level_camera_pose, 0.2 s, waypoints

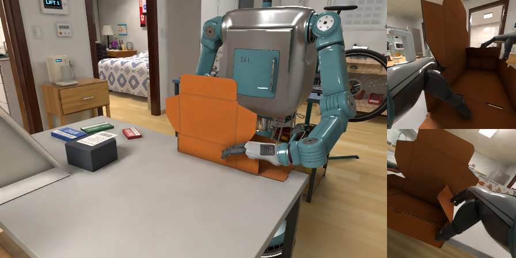R 26 333 999, 5 86 -51, -60 -39 -70, 88, tips 15 -5 124, 23 97 125, 4 98 125. L 157 382 793, -39 64 66, 91 36 19, 96, tips 17 17 120, 21 -106 124, 4 -106 126. Base. Camera 415, 0 34 94, 100 -1 0
R507583500505586449440461430088t500500500i500500500m500500500 L539596448461564566591536519096t500500500i500500500m500500500 B500500500

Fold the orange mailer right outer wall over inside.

R507584499505587451442462428085t500501500i501496501m500501500 L539597448459563566590538520096t488498500i501500501
